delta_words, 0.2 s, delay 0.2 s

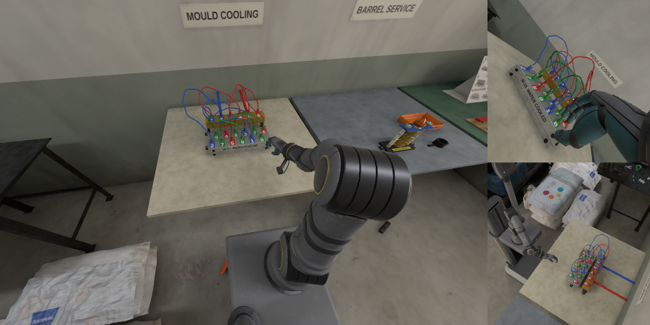R 121 523 492, -14 88 45, -45 -46 77, 21, tips 13 22 105, 20 56 105, 5 56 105. Base. Head -9 52. Camera 676, 0 78 62, 100 0 0

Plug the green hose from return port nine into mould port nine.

R right 6 down 9 near 6 tipnear 5 cw 3 tipleft 3 open 1t500500500i500500500m501501500 B500500500
